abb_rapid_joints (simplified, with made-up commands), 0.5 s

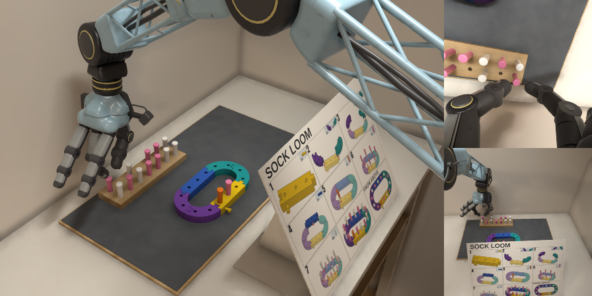R joints 9 64 -1 60 9 59 -112, 917 -100 102, -2 13 -99, -14 98 13, 20, tips 0 -23 176, 30 125 157, 0 21 178, -30 125 157. Torso joints 554. Base. Camera 205 522 823, 45 -67 -59, -82 -57 2
MoveAbsJ [8.6,63.7,-0.6,60.2,8.7,59.0,-111.9], v10, fine, tool0;
g_MoveTo 20.5;
Set_thumb [0.0,-22.9,176.1];
Set_index [30.3,124.5,157.0];
Set_middle [0.0,20.9,178.5];
Set_ring [-30.3,124.8,156.8];
Set_torso [554.4];
Set_base [0.0,0.0,0.0];

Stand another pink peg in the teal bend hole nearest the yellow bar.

MoveAbsJ [8.4,64.4,-0.5,59.6,9.0,58.0,-111.0], v30, fine, tool0;
g_MoveTo 20.0;
Set_thumb [0.0,-22.8,176.2];
Set_index [30.3,124.3,157.2];
Set_middle [0.0,20.8,178.5];
Set_ring [-30.3,125.2,156.2];
Set_base [0.1,0.0,0.0];
